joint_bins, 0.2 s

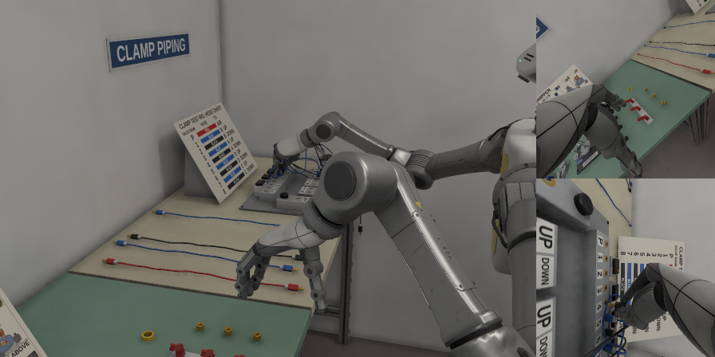R joints 47 40 -6 73 -144 62 128, 839 -375 954, 51 -51 -69, 71 70 0, 0, tips 17 39 133, 18 61 135, 7 49 68, -11 46 60. L joints -12 70 48 135 81 -97 27, 403 529 1052, 0 0 -100, -100 0 0, 104, tips 9 10 133, 25 -112 135, 7 -113 135, -11 -113 131. Torso joints 650. Base. Camera 120 1146 1469, 43 -85 -32, -89 -45 -1

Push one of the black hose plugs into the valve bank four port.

128 128 128 127 128 127 128 1 128 128 128 128 128 128 128 128 128 128 128 128 128 128 128 128 128 128 128 255 128 128 128 128 128 128 128 128 128 128 128 128 128 128 128 128
